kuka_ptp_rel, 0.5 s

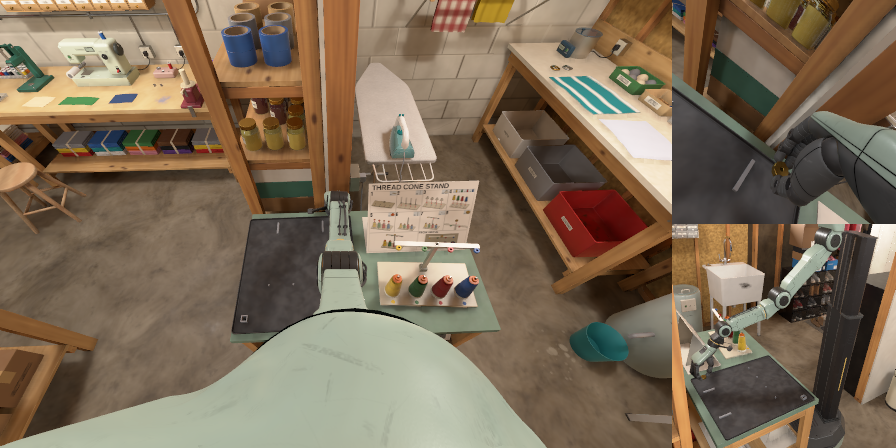R joints -12 38 37 4 -38 -7, 781 175 901, 0 0 -100, 96 27 0, 20, tips 19 36 148, 31 75 150, 8 75 149, -14 51 67. Torso joints 835. Base. Head 12 54. Camera 102 15 1806, 57 12 -81, 20 -98 0

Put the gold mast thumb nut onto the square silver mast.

PTP_REL {A1 2.90, A2 -7.09, A3 16.01, A4 4.51, A5 -9.65, A6 -7.95}
GRIP(5.2)
